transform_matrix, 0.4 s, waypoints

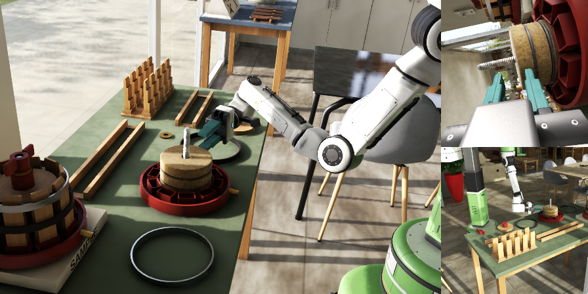R 733 -332 115, 86 49 -10, -9 -5 -99, 33. Base. Camera 1296 647 692, -47 -75 -47, -86 50 7
matrix: 0.497 -0.089 0.863 0.733 -0.868 -0.051 0.495 -0.332 0.000 -0.995 -0.102 0.115; gripper: 0.033
base: 0.000 0.000 0.000

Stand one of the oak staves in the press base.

matrix: 0.499 -0.089 0.862 0.724 -0.867 -0.050 0.496 -0.337 -0.001 -0.995 -0.102 0.231
